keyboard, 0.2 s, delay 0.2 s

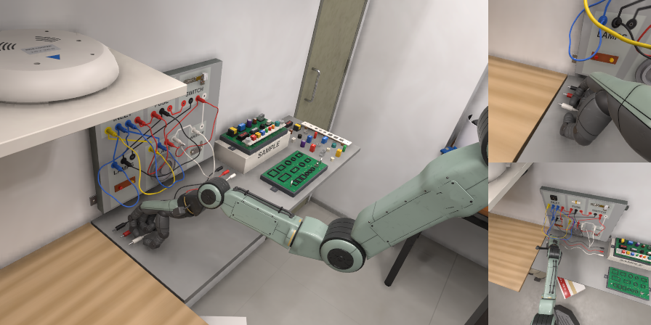R -182 789 734, -34 87 -35, -78 -6 62, 9, tips 22 37 128, 24 76 131, 8 53 90, -13 48 80. Base. Camera 790, 7 55 83, 99 -13 0

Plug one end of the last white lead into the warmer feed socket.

> d1
